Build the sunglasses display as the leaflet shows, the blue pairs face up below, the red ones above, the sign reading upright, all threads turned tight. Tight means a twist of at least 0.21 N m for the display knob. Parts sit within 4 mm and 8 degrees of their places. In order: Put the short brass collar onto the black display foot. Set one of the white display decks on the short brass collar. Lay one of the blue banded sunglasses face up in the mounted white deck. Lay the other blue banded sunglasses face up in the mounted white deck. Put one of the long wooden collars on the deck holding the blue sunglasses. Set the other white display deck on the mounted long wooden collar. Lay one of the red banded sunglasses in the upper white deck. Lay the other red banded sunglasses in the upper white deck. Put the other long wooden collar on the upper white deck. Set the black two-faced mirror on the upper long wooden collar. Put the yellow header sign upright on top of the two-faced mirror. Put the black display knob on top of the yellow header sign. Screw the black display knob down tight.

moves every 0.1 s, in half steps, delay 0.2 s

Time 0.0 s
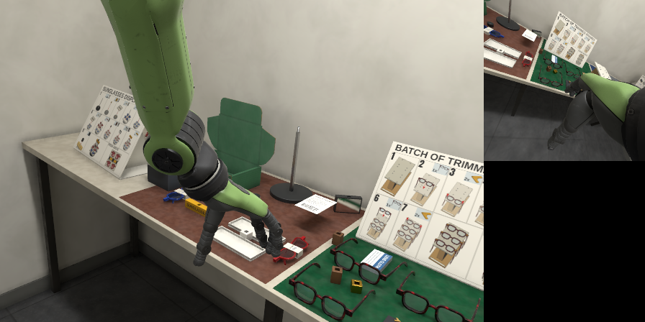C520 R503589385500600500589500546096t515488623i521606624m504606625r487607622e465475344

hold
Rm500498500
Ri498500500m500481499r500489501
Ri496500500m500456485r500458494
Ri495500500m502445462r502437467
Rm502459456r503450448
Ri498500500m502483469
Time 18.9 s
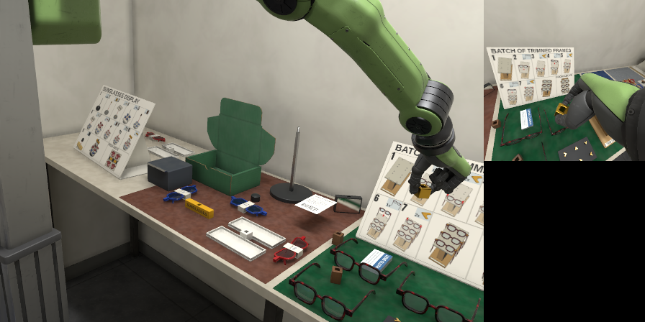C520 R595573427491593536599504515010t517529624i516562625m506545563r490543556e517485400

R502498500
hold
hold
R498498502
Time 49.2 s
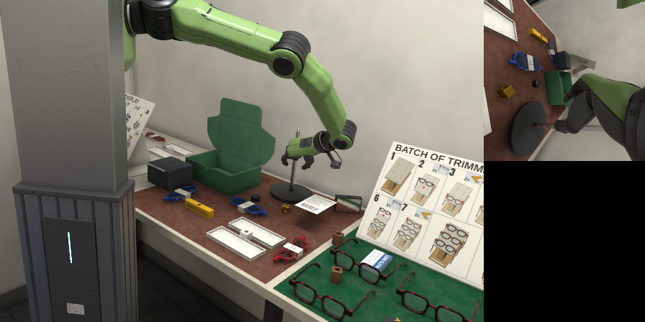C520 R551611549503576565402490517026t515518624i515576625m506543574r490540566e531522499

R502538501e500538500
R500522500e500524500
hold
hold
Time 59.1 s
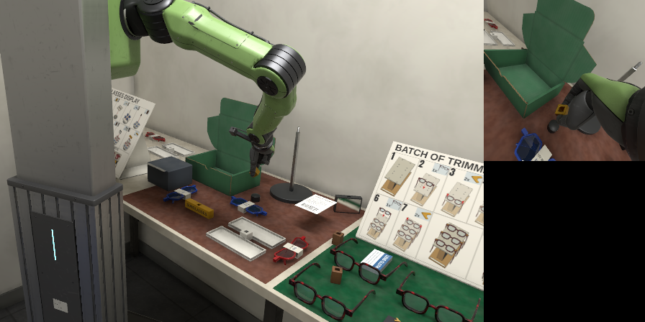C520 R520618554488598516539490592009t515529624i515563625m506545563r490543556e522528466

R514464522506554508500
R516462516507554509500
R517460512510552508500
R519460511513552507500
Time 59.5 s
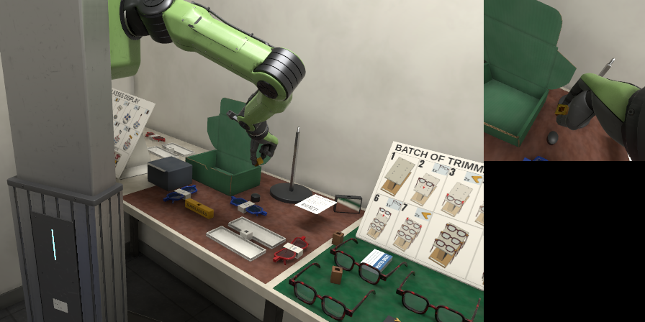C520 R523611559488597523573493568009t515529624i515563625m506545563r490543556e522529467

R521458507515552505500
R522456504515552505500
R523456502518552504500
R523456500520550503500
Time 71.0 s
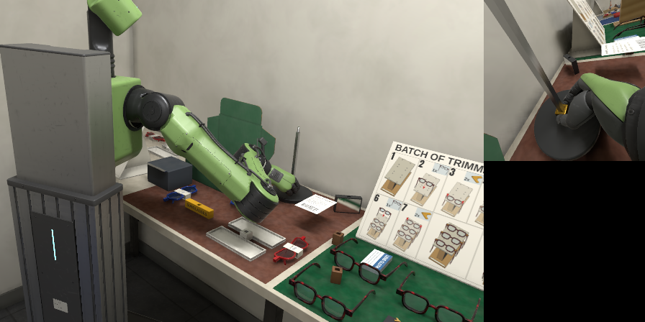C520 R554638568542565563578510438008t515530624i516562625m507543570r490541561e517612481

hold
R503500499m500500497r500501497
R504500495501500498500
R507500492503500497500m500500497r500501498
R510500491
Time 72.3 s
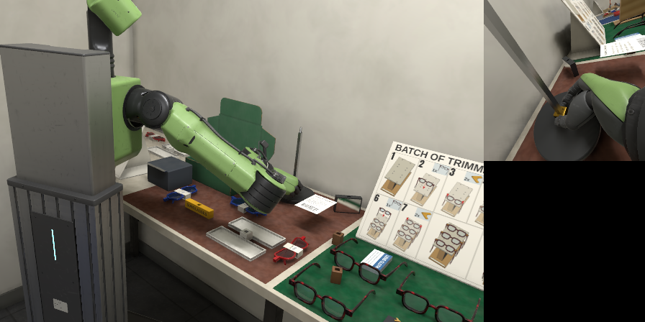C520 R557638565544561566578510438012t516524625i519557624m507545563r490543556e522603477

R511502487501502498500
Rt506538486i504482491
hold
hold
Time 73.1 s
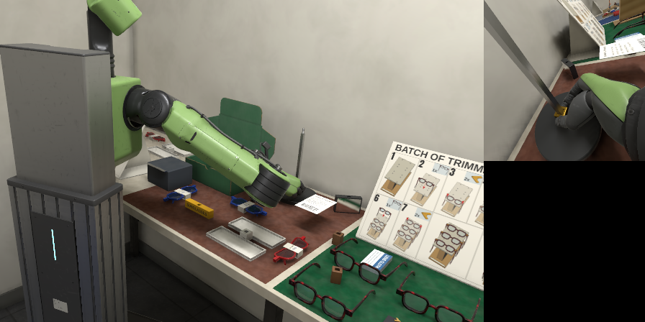C520 R558638563545559567578510438011t515525625i516557624m507545563r490543556e523599476

hold
hold
hold
Rt506536485i504478490
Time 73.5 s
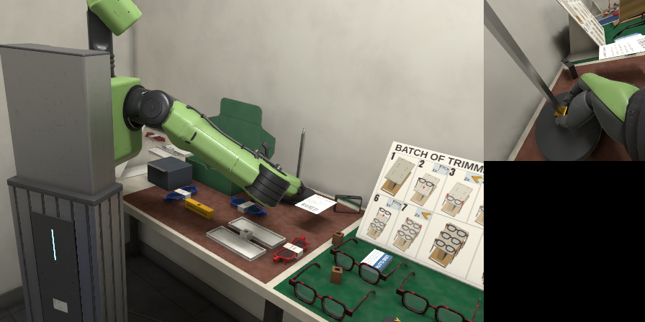C520 R559638563546559566578509438011t515526625i516559624m507545563r490543556e523598476

hold
hold
hold
hold
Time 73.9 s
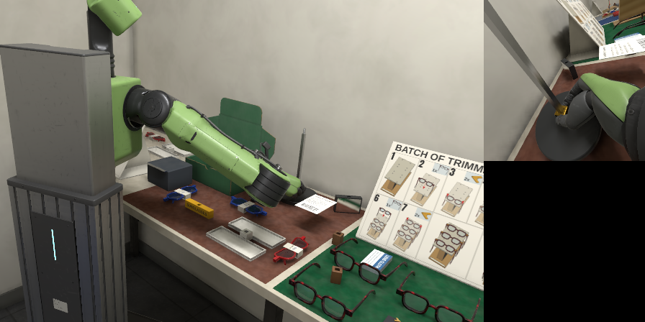C520 R559638563546559566578509438010t515527625i516560625m507545563r490543556e523598476

Rt505529489i504479492
Rt502513497i501491497
Rt500499500i499500500
Rt500498500i499501500
Rt500497500i500503500
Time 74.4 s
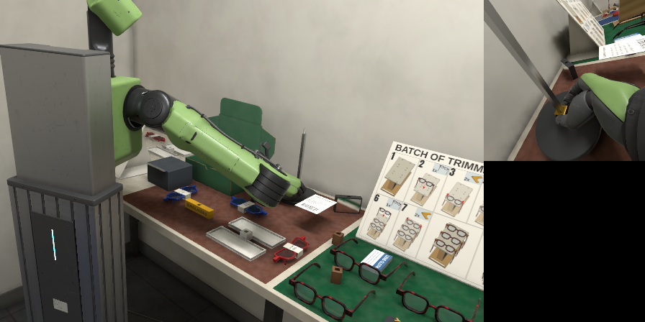C520 R559638563546559566578509438011t515527625i516561625m507545563r490543556e523598476

Rt500497500i500504500
Rt500493499i499510500m500500503r500499504
Rt500496499m500499506r500499505
Rt500498500i500506500r500499505
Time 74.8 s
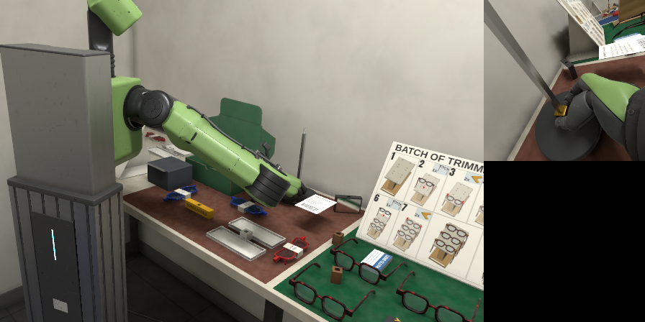C520 R559638563546559566578509438019t515522625i515566625m507545564r490542557e523598476

Rt500501500m499500506r500499505
Rm499500506r500499505
Rr500499504
Rm500500502
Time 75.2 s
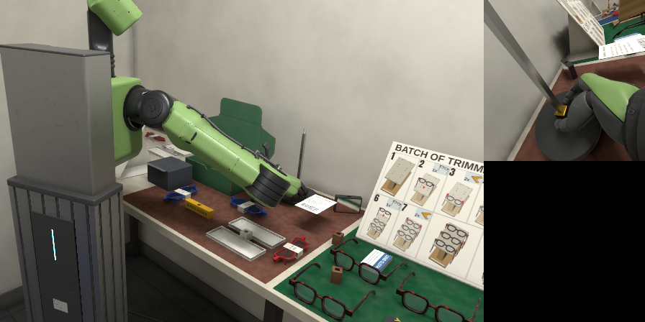C520 R559638563546559566578509438023t515520624i515572625m506544572r490541564e523598476

Rm500500501
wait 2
R500492500e500492500
R500478500e500478500
R500464500e500462500
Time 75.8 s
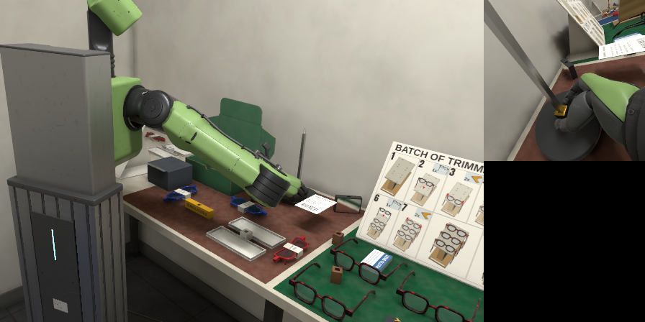C520 R559638563546559566578510438023t515520624i515573625m506543574r490540566e523598476

R500452500e502452501
R500442500e506448502
R500444500e504450501
R500450500e502452501
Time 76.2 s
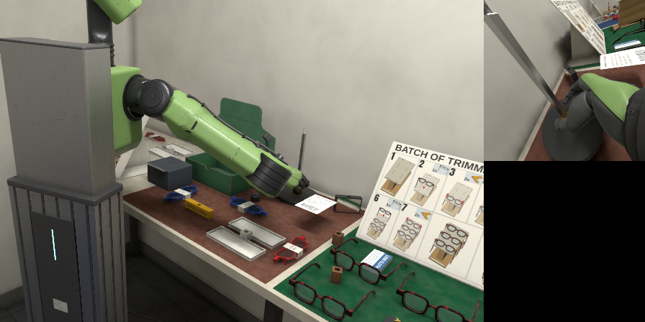C520 R559629563546559566578509438023t515520624i515573625m506543574r490540566e523591476

R501456498e500454500
R501458498e501456498
R500466500e497460497
R500482500
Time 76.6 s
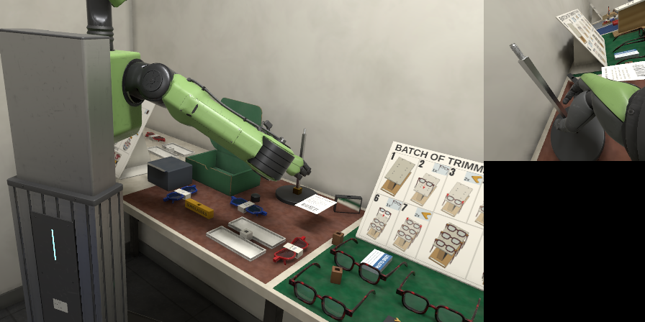C520 R559619563546559566578509438023t515520624i515573625m506543574r490540566e524581476

hold
hold
hold
hold
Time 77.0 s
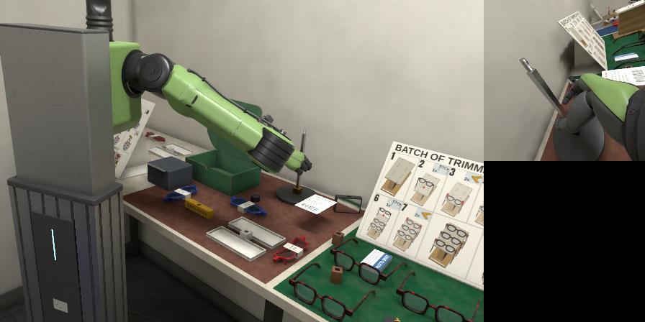C520 R559616563546559566578509438023t515520624i515573625m506543574r490540566e523576476

R497500497
R483508483493502502500
R467516467482504504500
R457510459473506503500
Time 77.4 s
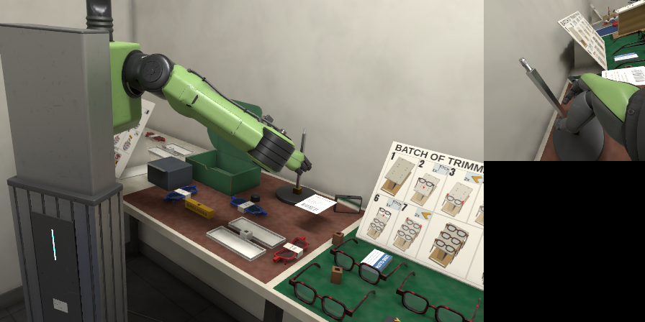C520 R557616561546561565577508437023t515520624i515573625m506543574r490540566e523576475

R457496466469508504500
R468484493474508508500
R479478524483504511500
R476494538495500515500
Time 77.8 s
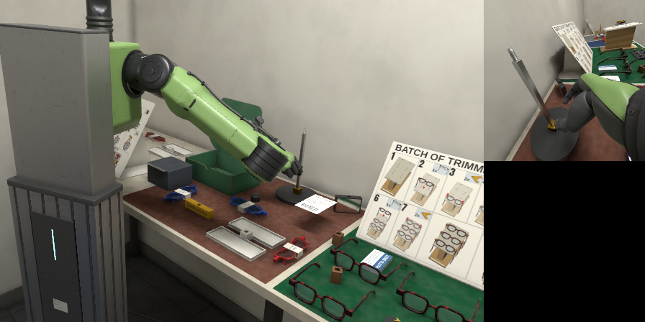C520 R549617555546574548574498432023t515520624i515573625m506543574r490540566e518585477

R473512535502500518500
R480512521505500510500
R493502508503500503500
hold
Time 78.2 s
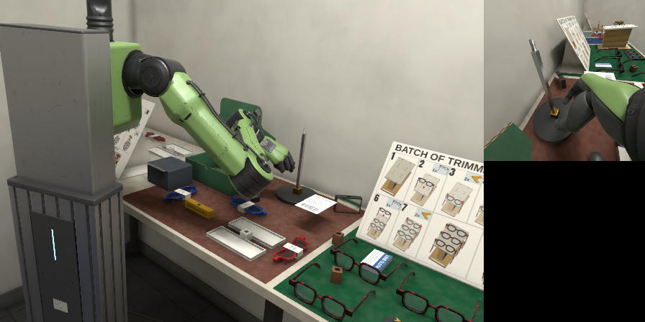C520 R544617561538579547573505432023t515520624i515573625m506543574r490540566e513597485

R500500500
hold
B494500499
B484500497
B473500495
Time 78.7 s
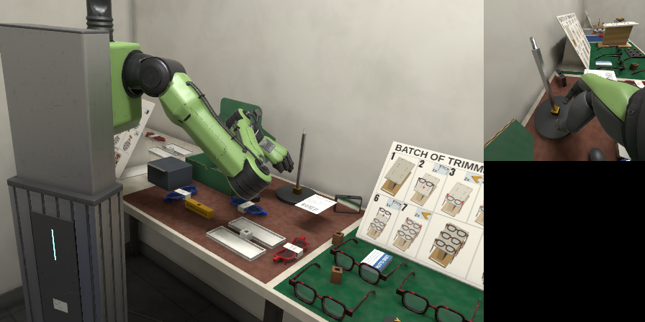C520 R544617562538579548573505432023t515520624i515573625m506543574r490540566e512598486

B462500493
B453500492
B446501490
B440501489
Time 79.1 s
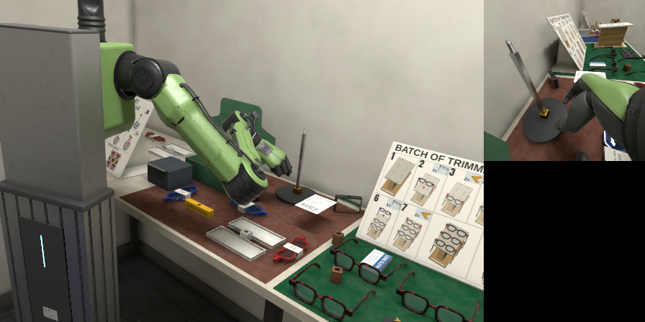C520 R541618550539579547573505431023t515520624i515573625m506543574r490540566e508598474

B436501491
B435500492
B435501491
B437501489
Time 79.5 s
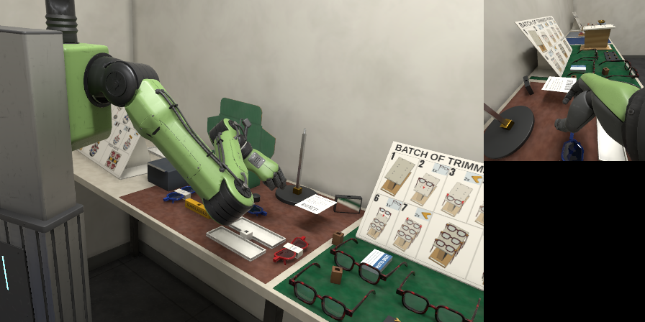C520 R531617518540579546570505429023t515520624i515573625m506543574r490540566e495598440

B442501491
B448500493
B456500494
B465500494
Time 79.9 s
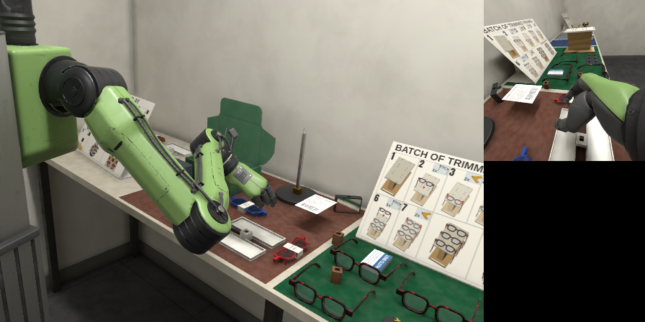C520 R523617491542579545568506427023t515520624i515573625m506543574r490540566e486598418

B475500495
B486500498
B493500503
B487500514
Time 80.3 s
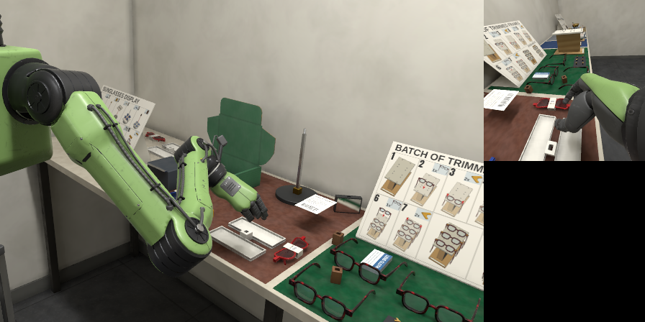C520 R516617474542579544567506426023t515520624i515573625m506543574r490540566e478598401

B472499530
B457498544
R494494492 B448498551
B446498552
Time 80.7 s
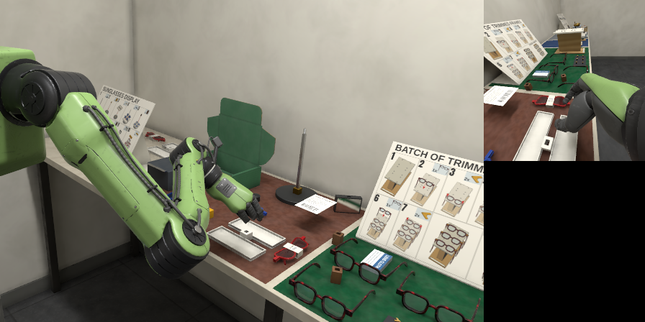C520 R513618476540580545570505429023t515520624i515573625m506543574r490540566e477598400

B451498550
B461498541
B475499526
hold
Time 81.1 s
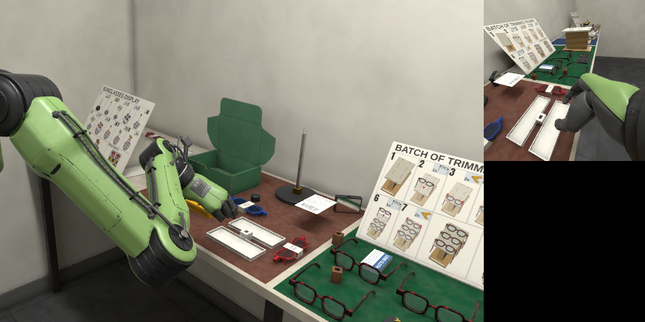C520 R494617474532579552581506442023t515520624i515573625m506543574r490540566e472598395

R503504504
hold
hold
hold
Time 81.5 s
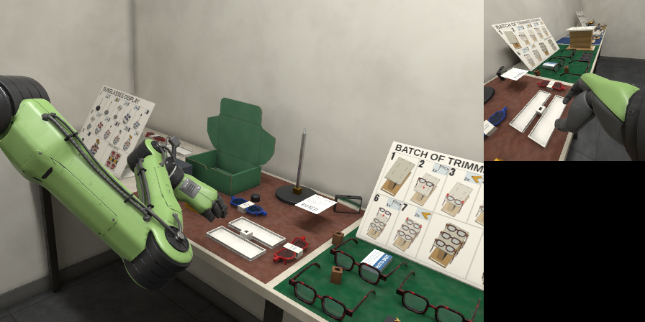C520 R491617474530579553583505445023t515520624i515573625m506543574r490540566e472598394

hold
hold
R503502504t500498500i499502500
R518512512496504503500t500497500i499504500
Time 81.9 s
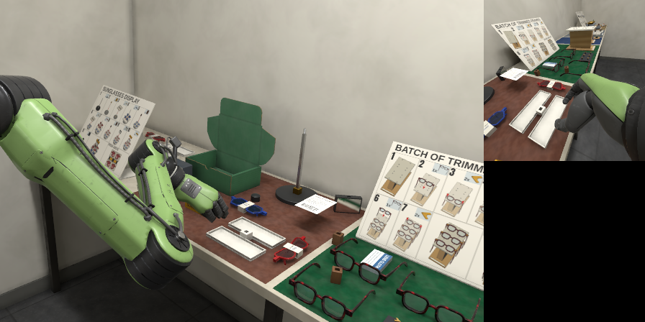C520 R491617474530579553583505444023t515520624i515573625m506543574r490540566e472598394

R537524524492510507500i500503500
R549536536490512510500
R551542541489512512500
R544538537488510514500
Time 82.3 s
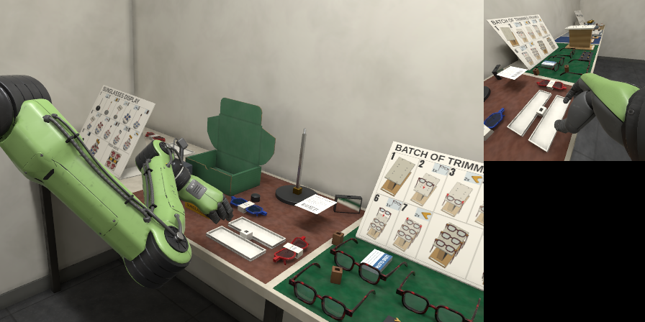C520 R497621477530582548580506440027t515518624i515576625m506543574r490540566e469602401

R531530531491506513500
R516518516
R505506503499500502500
hold
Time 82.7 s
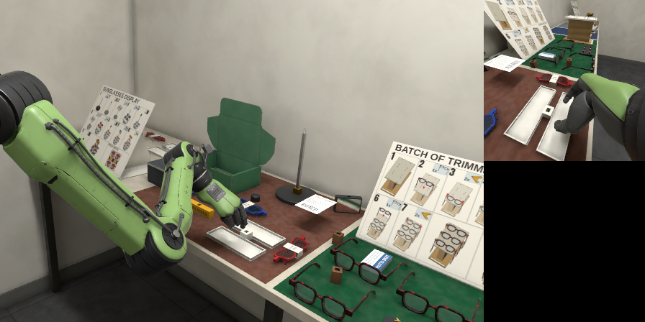C520 R504629484525588540576508435027t515518624i515576625m506543574r490540566e467604411

hold
hold
hold
R518514510499500502500
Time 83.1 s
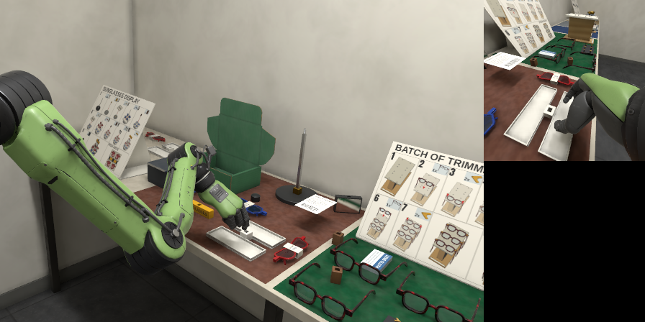C520 R505630485524589540576508435027t515518624i515576625m506543574r490540566e466605411

R534530521500500504500
R535540524500500504500
R528540520500500504500
R517532511501498503500
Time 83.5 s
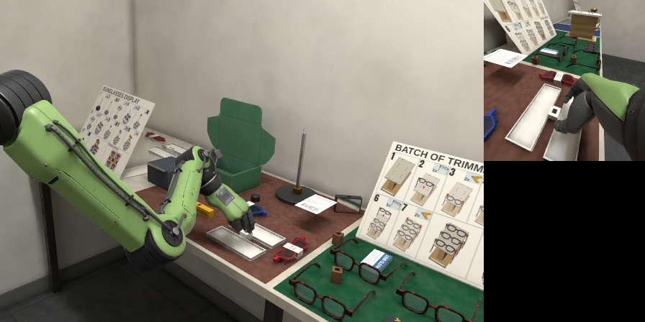C520 R511635488522589539575510435027t515518624i515576625m506543574r490540566e466605415

R506520506501498503500
R502510501
hold
hold
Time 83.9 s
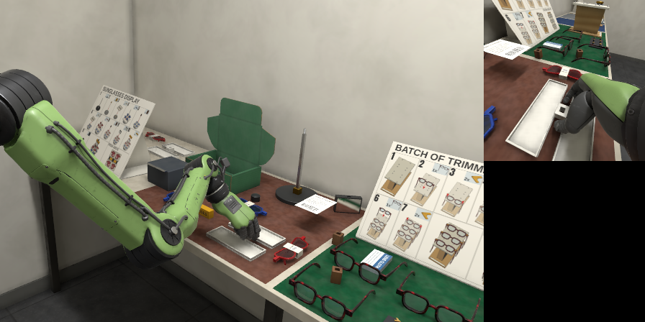C520 R513641490520590539576511436027t515518624i515576625m506543574r490540566e465606417

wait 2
Rt501504500i500497500
Rt501505500i500496500
Rt500505500i500496500
Rt500504500i500496500
Rt500503500i500496500
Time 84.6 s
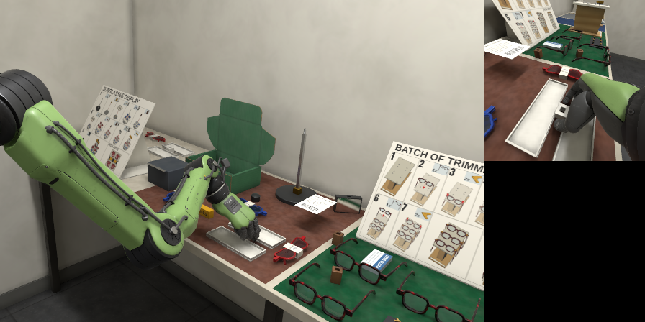C520 R513641490520590539576511436023t515521624i515574625m506543574r490540566e465606417

Rt500503500i500496500
Rt500503500i500496500
Rt500503500i500496500
Rt500503500i500496500
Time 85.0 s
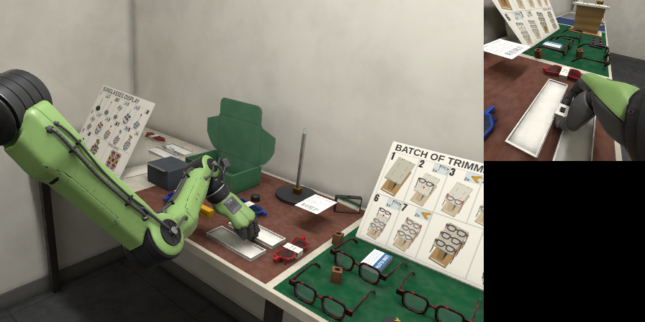C520 R513641490520590539576511436017t515525624i516570625m506543574r490540566e465606417

Rt500504500i500496500
Rt499499500i499500500
Rt500506498i500493498m500500499r500500499
Rt501514496i502486496m500500497r500500497
Rt502520494i503481494
Rm500500497r500500497
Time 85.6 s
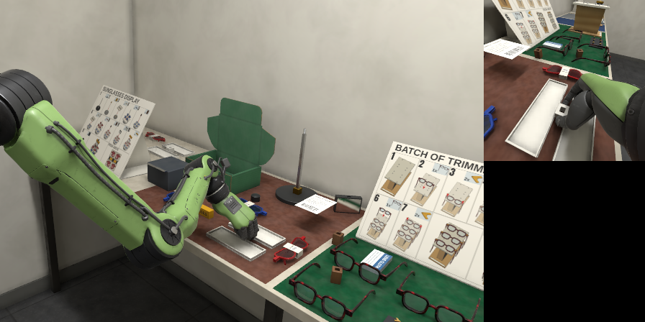C520 R513641490520590539576511436013t515527624i515566625m506543574r490540566e465606417

Rt502519494m500500497r500500497
Rm500500497
Rm500500497r500500497
Rm500500497
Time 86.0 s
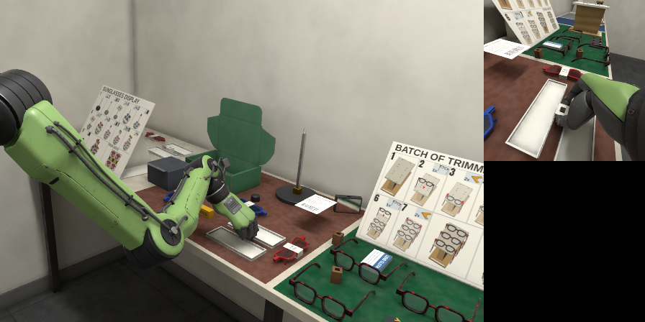C520 R513641490520590539576511436010t515529624i516564625m506544569r490540561e465606417

R496496500m500500497r500501497
R485482494500492496500
R471468487498482492500i502482494m500500497r500501498
R455456478495474488500
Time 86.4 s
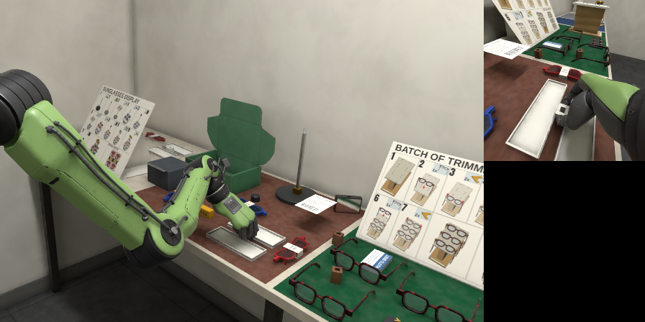C520 R513640490520590539576511436010t515529624i516564625m506544566r490541559e465606417

R444452474495470488500
R444456477494470490500m500501499r500501499
R451466481495476493500
R472482489497486496500
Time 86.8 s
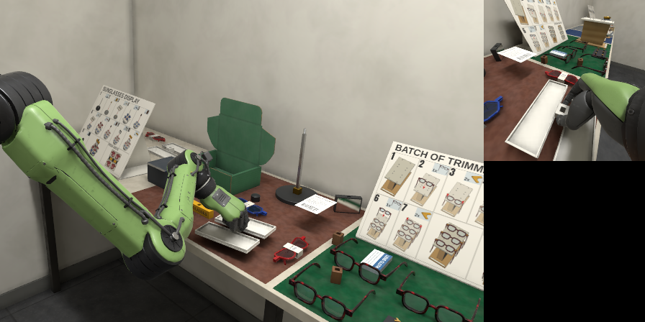C520 R502631485520589540588502452010t515529624i515565625m506544563r490542557e468604404

R490496497
R497500501
hold
hold
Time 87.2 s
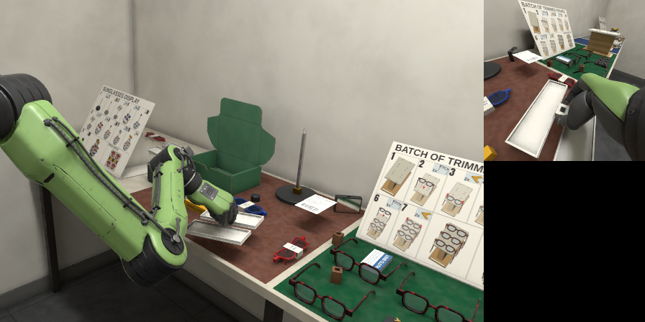C520 R497627482519589540592499460011t515529624i515565625m506545563r490542556e468603401

R500494500
R500484500e500484500
R500472500e500472500
R500464500e500462500
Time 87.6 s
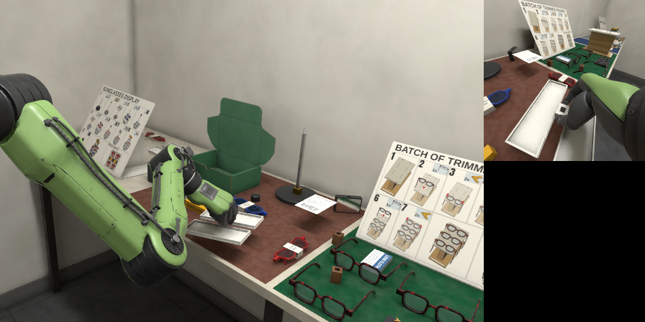C520 R497627483519590540592499460011t515529624i515565625m506545563r490542556e468603402

R498456499e500458500
R500448500e502454501
R500444500e504454502
R500446500e504454502
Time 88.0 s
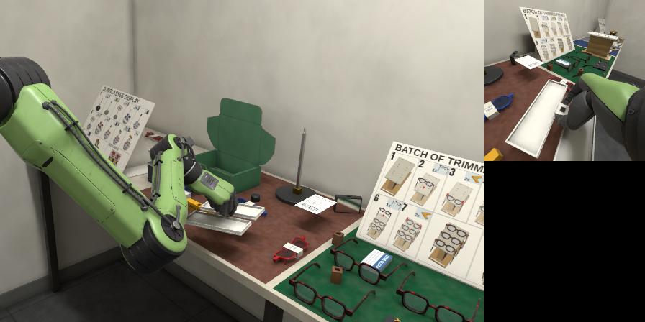C520 R497619483519590540592499460011t515529624i515565625m506545563r490542556e468595402

R501454498e502456501
R501454498e500456500
R499454497e500456500
R498454499e500456500
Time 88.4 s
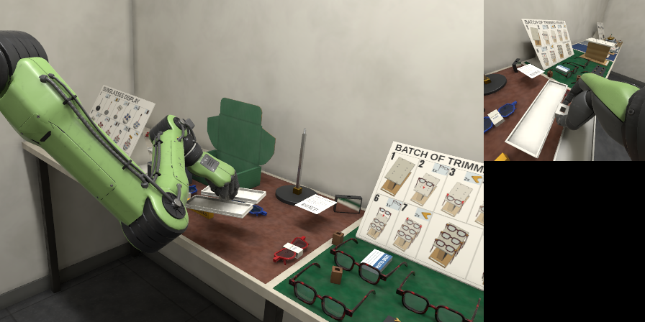C520 R497607483519590540592498460011t515529624i515565625m506545563r490542556e468582402

R500456500e500456500
R500454500e502456501
R500454500e500456500
R500454500e502456501
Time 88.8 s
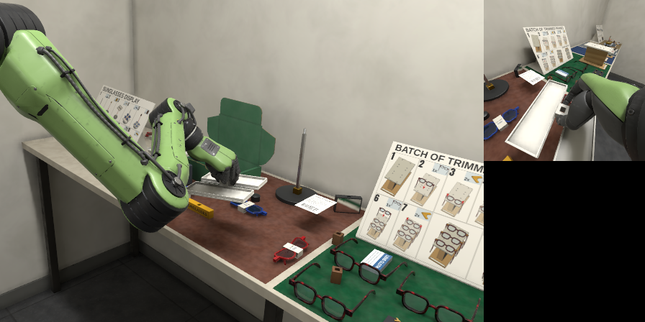C520 R497597483519590540592498460011t515529624i515565625m506545563r490542556e468572402

R501454498e500456500
R499454497e501456498
R498452499e500456500
R500454500e500456500
